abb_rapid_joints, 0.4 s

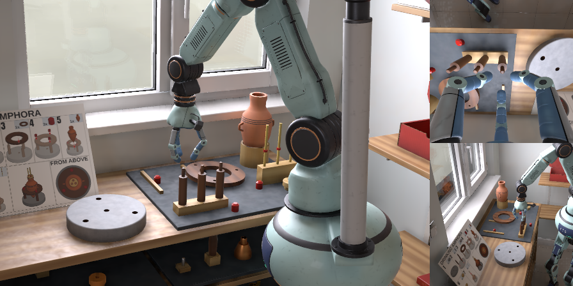R joints 37 17 119 5 39 -42, 324 -245 188, -1 1 -100, 100 2 -1, 37, tips 0 -27 146, 23 13 146, -23 13 146. Torso joints 304. Base. Camera 166 1370 830, 4 -94 -35, -100 -6 4
MoveAbsJ [36.8,17.2,119.5,5.5,39.4,-42.3], vmax, fine, tool0;
g_MoveTo 37.1;
Set_thumb [0.0,-26.6,146.2];
Set_index [23.0,13.3,146.1];
Set_middle [-22.8,13.2,146.4];
Set_torso [304.3];
Set_base [0.0,0.0,0.0];

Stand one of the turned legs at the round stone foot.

MoveAbsJ [36.7,18.5,119.9,5.6,37.8,-42.3], vmax, fine, tool0;
g_MoveTo 38.0;
Set_thumb [0.0,-26.9,146.3];
Set_index [23.8,13.7,146.1];
Set_middle [-23.9,13.7,146.1];
Set_base [-0.1,0.0,0.0];
